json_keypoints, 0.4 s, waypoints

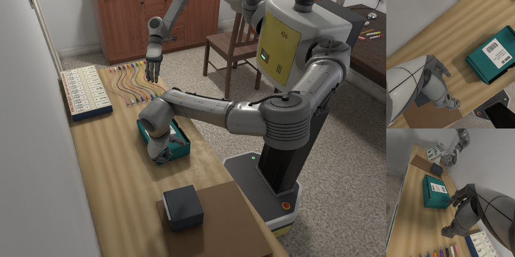R 526 -309 177, 11 21 -97, 43 87 24, 69, tips 12 8 134, 24 94 136, 7 94 136, -11 94 131. L 591 176 187, -70 -15 -70, -71 4 70, 46, tips 12 -8 134, 16 -94 136, 6 -47 80, -11 -44 71. Base. Camera 771 796 911, -27 -67 -69, -94 35 3
{"right": {"points": [513.0, -335.1, 293.4, 506.6, -348.1, 166.2, 544.8, -270.6, 187.5], "thumb": [11.6, 8.4, 134.3], "index": [24.5, 93.5, 135.9], "middle": [6.7, 93.8, 135.8], "ring": [-11.3, 94.2, 131.0]}, "left": {"points": [674.3, 193.8, 271.6, 567.0, 176.9, 210.7, 614.4, 174.3, 164.2], "thumb": [11.5, -7.7, 134.2], "index": [16.0, -93.5, 135.7], "middle": [6.5, -47.3, 79.9], "ring": [-10.5, -43.9, 70.9]}, "base": [0.0, 0.0, 0.000]}

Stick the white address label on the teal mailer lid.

{"right": {"points": [505.3, -355.0, 293.7, 499.7, -366.1, 166.2, 540.0, -289.5, 189.2], "thumb": [11.4, 8.3, 134.3], "index": [24.5, 93.7, 135.9], "ring": [-11.3, 94.4, 131.0]}, "left": {"points": [674.7, 193.9, 271.1, 567.6, 177.2, 210.1, 614.7, 174.5, 163.8], "thumb": [12.0, -7.8, 134.3], "index": [16.0, -93.7, 135.7], "middle": [6.2, -47.4, 79.6], "ring": [-10.5, -44.0, 70.3]}, "base": [0.2, 0.0, 0.000]}
